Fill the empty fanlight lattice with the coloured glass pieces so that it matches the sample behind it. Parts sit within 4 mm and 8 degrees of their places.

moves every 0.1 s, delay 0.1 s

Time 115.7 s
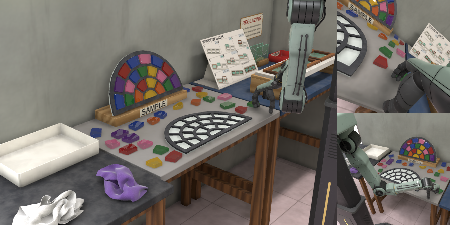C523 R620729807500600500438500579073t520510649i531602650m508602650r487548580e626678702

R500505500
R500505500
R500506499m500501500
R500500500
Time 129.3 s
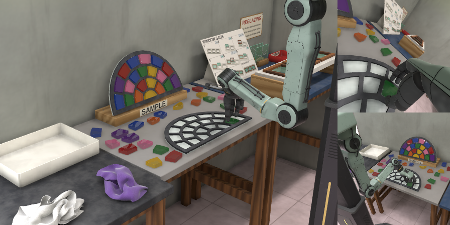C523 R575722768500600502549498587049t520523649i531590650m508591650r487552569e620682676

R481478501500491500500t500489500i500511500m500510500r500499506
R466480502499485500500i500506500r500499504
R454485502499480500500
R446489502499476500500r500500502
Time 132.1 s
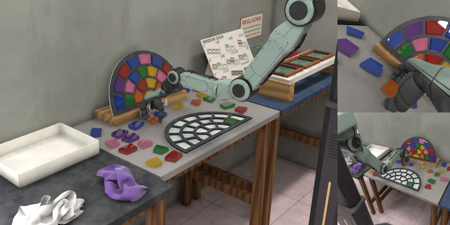C523 R482729773500600500419500559052t520520649i531591650m508592650r487549580e577666708

Rt500503500i500495500m500495500
Rt500500499i499498499m500498499
Rt500505498i499495499m500496498r500500498
R500497500t501512498i499494499m499494498r500500496
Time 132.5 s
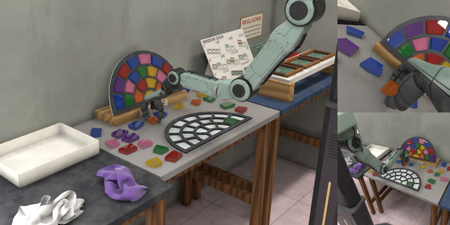C523 R482729773500600500419500559046t520522649i531587650m508587650r487549580e578666708

R500493500t501514498
R500485500t501514498i499493499m500494499r500500496
R501479500m500493499r500500497
R502479498500504500500r500500497
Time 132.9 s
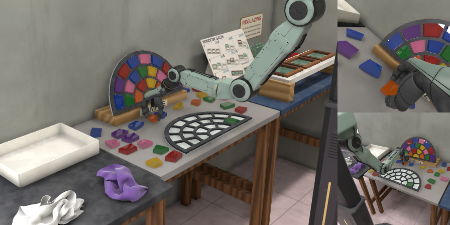C523 R482725773500600500419500559043t520524648i531586650m508587650r487549575e578667707

R504482494500508500500r500501497
R508485488500514500500
R511487485500519499500m500493498r500501497
R510490487500517499500
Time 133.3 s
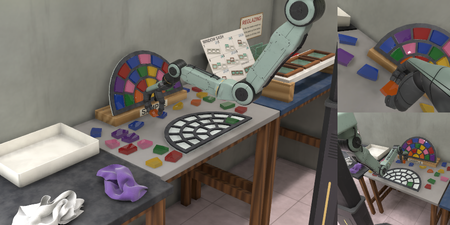C523 R485717770499600500430500572043t520524648i530586650m508586650r487550572e580669704

R507494491500512499500t500514498r500501497
R504498495500507499500
R501500497500504500500
Ri500493499r500501499
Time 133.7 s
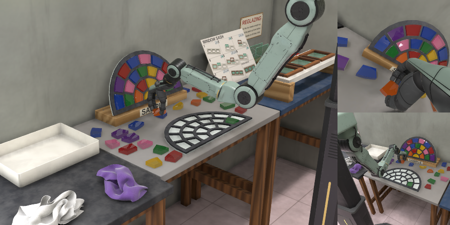C523 R487715766500600500443500582043t520524649i530586650m508586650r486551568e581671699

hold
R501499500
hold
hold
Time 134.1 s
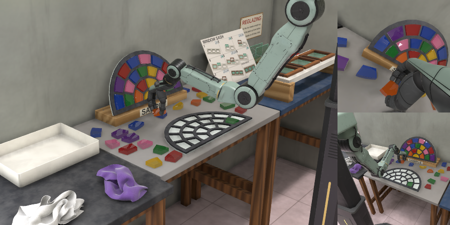C523 R487715766500600500444499583043t519524649i531586650m508586650r486552568e581671699

R500495500e499495501
R500487500e499487501
R500480500e499480501
R500475500e499478501
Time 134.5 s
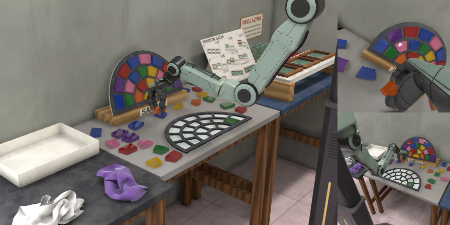C523 R487710766500600500444500583043t519524649i531586650m508586650r486552568e581666699

R500474500e499478501
R500476500e499479501
R500479500e499479500
R500480500e499479500
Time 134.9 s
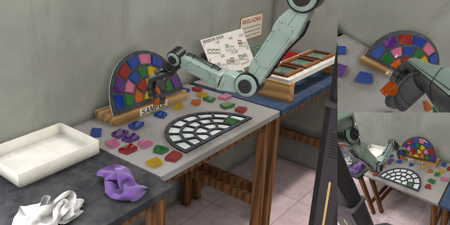C523 R487700766500600500444500583043t519524649i531586650m508586650r486552568e581659699

R500481500e500479500
R500485500e500480500
hold
hold
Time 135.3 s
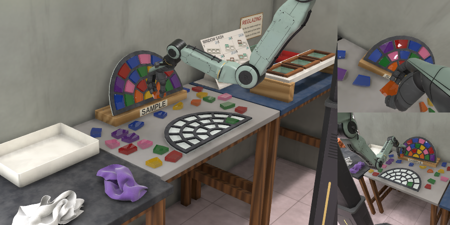C523 R487693766500600500444500583043t519524649i531586650m508586650r486552568e581649699

hold
hold
hold
B499500500
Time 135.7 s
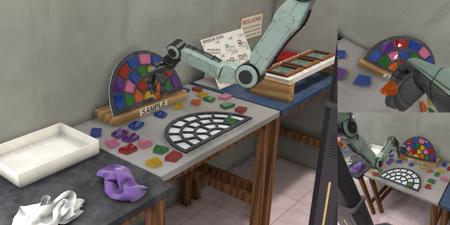C523 R487693766500600500444500583043t519524649i531586650m508586650r486552568e581649699

B492500500
B478500500
R503498498500500500500 B465500500
B458500500
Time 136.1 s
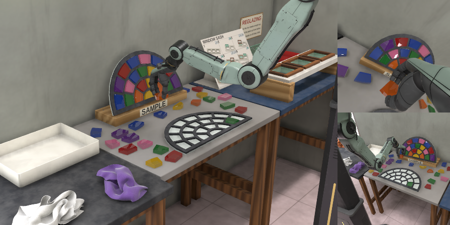C523 R492694763500600500444500583043t519524649i531586650m508586650r486552568e584649697

B457500500
R500499500 B463500500
B475500500
B489500500
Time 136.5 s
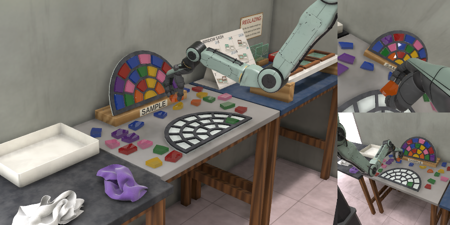C523 R509692753499600500444499583043t519524649i531586650m508586650r486552568e602649686

hold
Rt502514498
hold
hold
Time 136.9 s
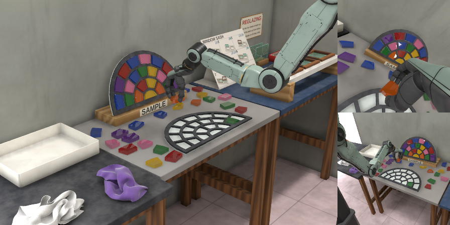C523 R508694753500600500444500583043t520524649i531586650m508586650r486552568e602649686

R504500497500504500500
R506503495500509500500
R509507493500516500500
R512509490499521499500
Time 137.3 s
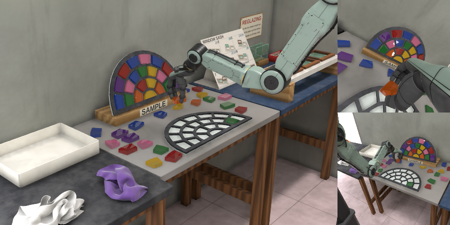C523 R511694751500600500452500588043t520524649i531586650m508586650r486552568e603650685

R516510486499527499500
R520512484499531500500
R521514484499533500500
R521515485499533499500
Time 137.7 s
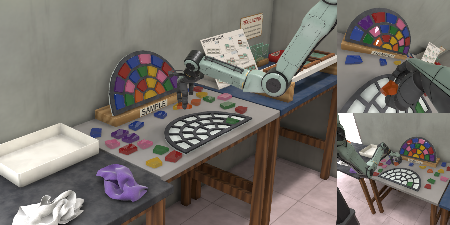C523 R518700745499600498493502600043t520524649i531586650m508586650r486552568e603651680

R520515485498533499500
R520515484498533499500
R520515484499533499500
R521516484499533500500
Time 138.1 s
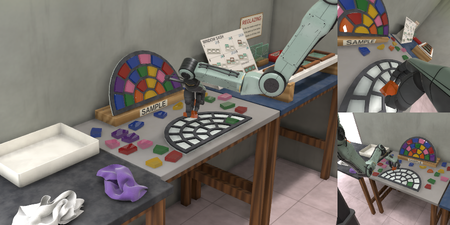C523 R528707737497600497548504588043t520524649i531586650m508586650r486552568e599649678

R521518484498533500500
R520519484498531500500
R517518487498527500500
R513516490499521500500
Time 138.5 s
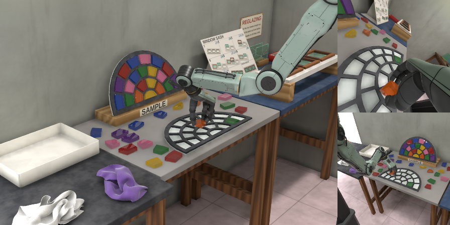C523 R536715731495600498579505560043t520524649i531586650m508586650r486552568e597648679

R509514493499514500500
R506511495499509500500
R503507498499505500500
R501504499
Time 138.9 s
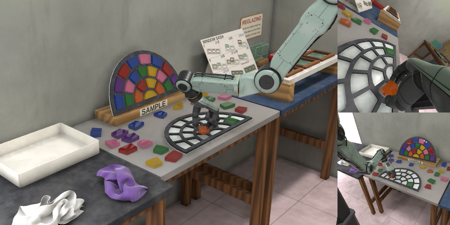C523 R539720728494600498590506543043t520524649i531586650m508586650r486552568e595647680

hold
R500500500
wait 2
R501502502
R502504504500501501500
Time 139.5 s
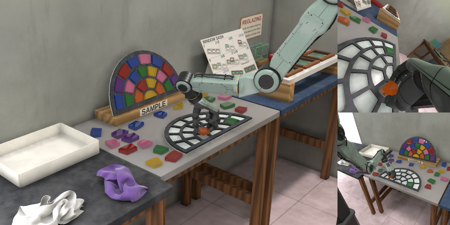C523 R539721728494600498590506543043t520524649i531586650m508586650r486552568e595647681

R502506503
R501508501
R500507500
R500505500501500500500t500514498
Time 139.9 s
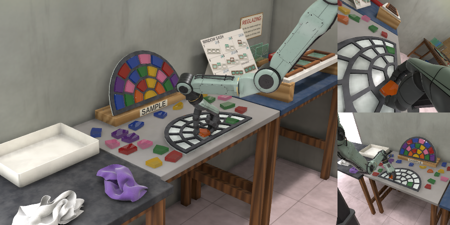C523 R540724729493600498591507542043t520524649i531586650m508586650r486552568e595647681

R501502500502500498500
R502501500502500496500
R501500500501500497500
hold
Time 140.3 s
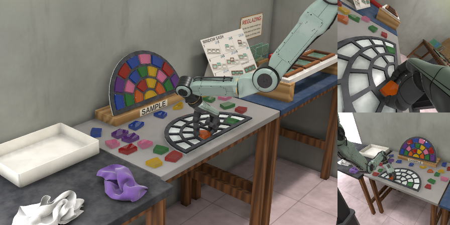C523 R540726729496600500591504542043t520524649i531586650m508586650r486552568e593646681

hold
R500501500t500511498i499495499m499495498
R500502500t500504500i500498500m500498500
Rt500499500i500501500m500501500
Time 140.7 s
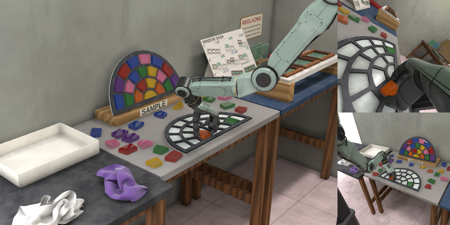C523 R540726729497600500591503542043t520524649i531585650m508586650r486552568e592645681

R500499500
R500495500i500501500m500501500
R500489500t500499500i500501500m500501500
R500485500t500498500i500504500m500504500r500499502
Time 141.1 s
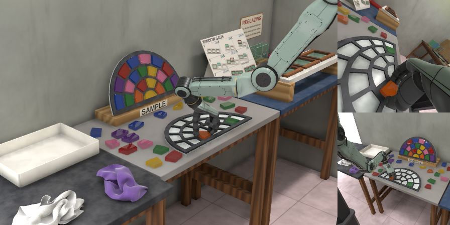C523 R540725729497600500591502542046t520522649i531587650m508587650r486552568e593646681

R499483499t500495500i500507500m500507500r500498506
R494483494500497500500t500492500i500510500m500509500r500499506
R487483488500494499500t500490500i500510500m500510500r500499507
R478486478500490499500t500489500i500511500m500511500r500499506
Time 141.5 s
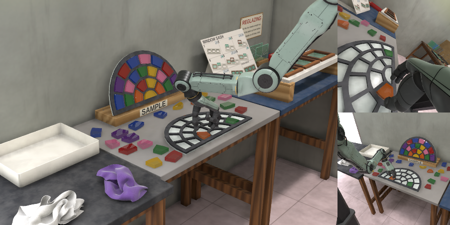C523 R539718728497600500590503544057t520517649i531594650m508594650r487550573e594646680

R472490468500485499500t500489500i500511500m500511500r500499505
R473495458500482499500t500489500i500511500m500511500r500499503
R477498452500481499500t500490500i500510500m500510500
R486501448500480500500
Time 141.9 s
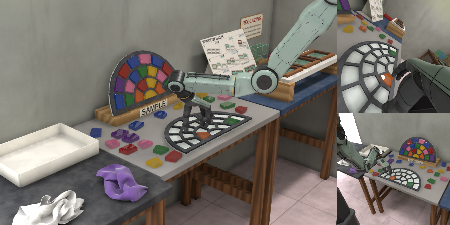C523 R528713715499600499579501562085t520504649i531608650m508608650r487549579e590646674

R494502448500481500500t500498500
R500502456500484500500
R503502465500488500500
R504503477499492500500
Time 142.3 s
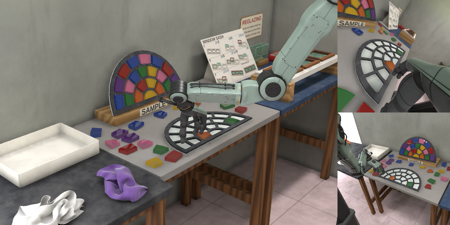C523 R524714693500600500558500581097t519498649i531614650m508614650r487548579e595649663

R503502487499495500500
R501501494
hold
hold
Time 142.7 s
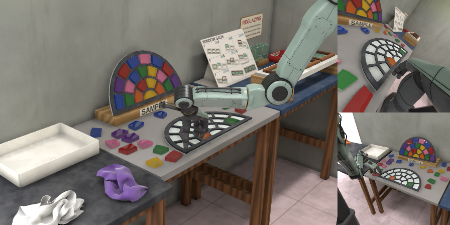C523 R525715686500600500551500586097t519498649i531614650m508614650r487548579e599651660

hold
B502500500
B508500500
B516500500
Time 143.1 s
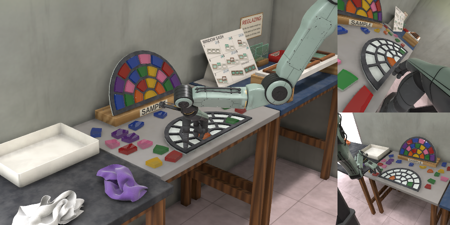C523 R524715686500600500551500586097t519498649i531614650m508614650r487548579e598651660

B525500500
B533500500
B539500500
B545500500
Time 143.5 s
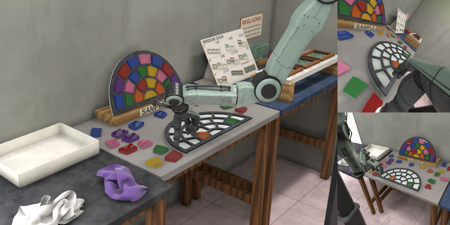C523 R512715694500600500551500586097t519498649i531614650m508614650r487548579e586651668

B551500500
B556500501
B558500501
B560500500
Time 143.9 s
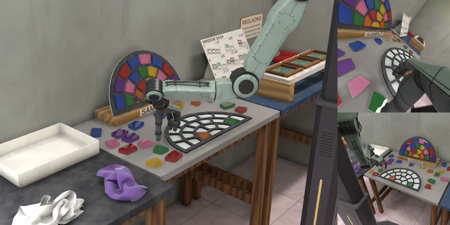C523 R494715705500600500551500586097t519498649i531614650m508614650r487548579e571651678

B561500500
B560500500
B558500500
B555500500
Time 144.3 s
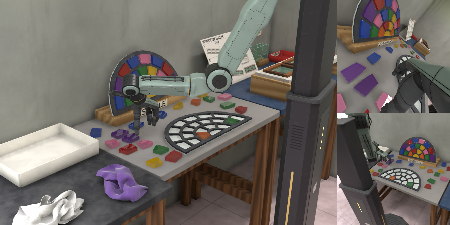C523 R471715719500600500551500586097t519498649i531614650m508614650r487548579e548651692

B551500500
B546500500
B539500501
B532500501
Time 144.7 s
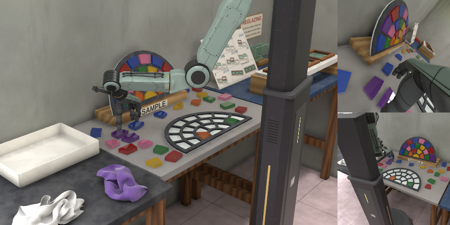C523 R453715731500600500551500586097t520498649i531614650m508614650r487548579e529651704

B525500500
B517500500
B507500500
hold
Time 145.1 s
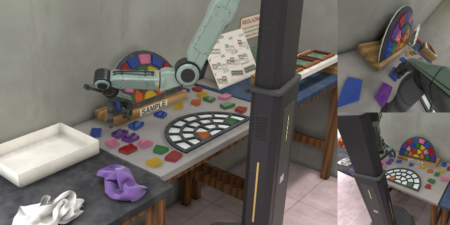C523 R444715736500600500551500586097t520498649i531614650m508614650r487548579e519651710

hold
hold
hold
hold
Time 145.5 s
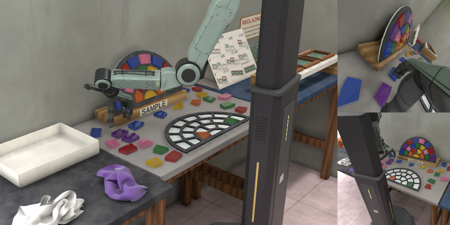C523 R445715735500600500551500586097t520498649i531614650m508614650r487548579e519651710

hold
hold
R500507501
R499514502
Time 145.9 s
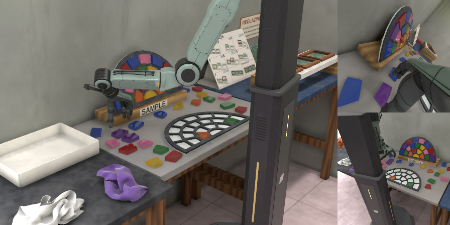C523 R445715735500600500551500586097t520498649i531614650m508614650r487548579e519651710

R498514502
R499510501
R500505501
R501502500
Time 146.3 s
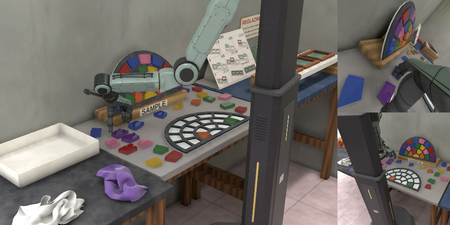C523 R444721736500600500551500586097t520498649i531614650m508614650r487548579e517650710

hold
hold
hold
R499495500
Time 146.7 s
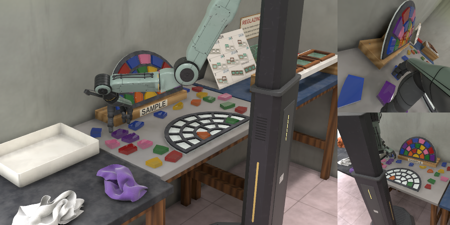C523 R444721736500600500551500586097t520498649i531614650m508614650r487548579e517650710

R499491500
R500497501
R501505501
R500507500
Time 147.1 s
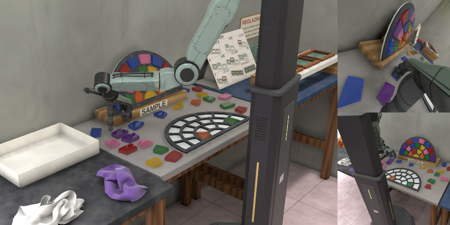C523 R444719736500600500551500586097t520498649i531614650m508614650r487548579e518650710

hold
hold
R500500500
hold
hold
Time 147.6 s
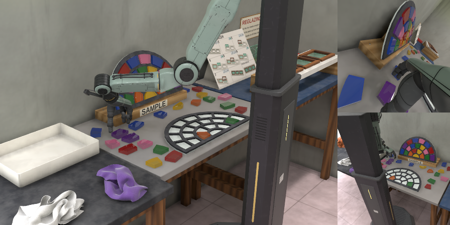C523 R444721736500600500551500586097t520498649i531614650m508614650r487548579e517650710

R501512499t500499500m500499500
R503522499500501500500t500503500i500497500m500495500
R503519499t500507500i500493500m500492500
R501511499t500510500i500490500m500490500
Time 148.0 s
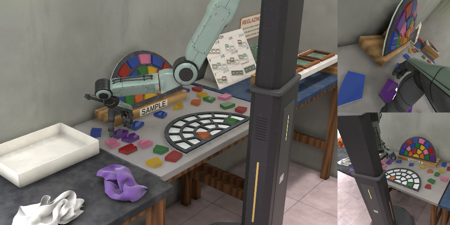C523 R445727736500600500552500586093t520500649i531612650m508611650r487548579e517650710

R500505500t500509500i500490500m500489500
Rt500509500i500490500m500489500
R500500500t500509500i500490500m500495500
Rt500508500i500496500m500500499
